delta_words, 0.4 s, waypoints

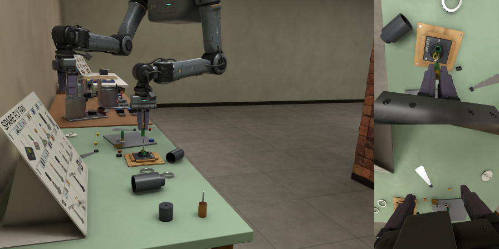R -466 178 1280, 0 100 0, -61 0 79, 94. L -162 305 1233, 0 100 0, -95 0 -31, 12. Base. Camera 438, 1 23 97, 100 -3 0

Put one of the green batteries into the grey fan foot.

R right 0 L down 14 close 11 B501500500
